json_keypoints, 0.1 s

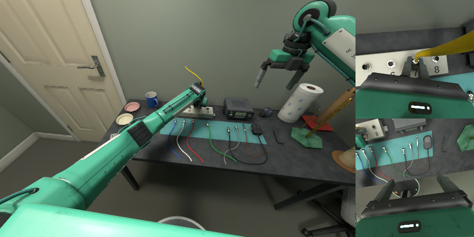R 621 -307 350, 0 0 -100, 0 -100 0, 110. L 819 -51 60, 48 -14 -87, -27 -96 1, 17. Camera 138 9 597, 71 9 -70, 12 -99 0
{"right": {"points": [621.3, -307.6, 469.7, 621.2, -242.5, 349.8, 621.1, -372.5, 349.7]}, "left": {"points": [761.2, -33.7, 163.8, 813.9, -68.4, 60.1, 823.9, -32.7, 59.8]}}

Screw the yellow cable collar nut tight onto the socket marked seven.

{"right": {"points": [621.4, -308.0, 469.3, 621.3, -243.0, 349.3, 621.3, -373.0, 349.3]}, "left": {"points": [773.0, -11.1, 163.2, 808.9, -62.6, 59.7, 829.7, -37.9, 59.7]}}
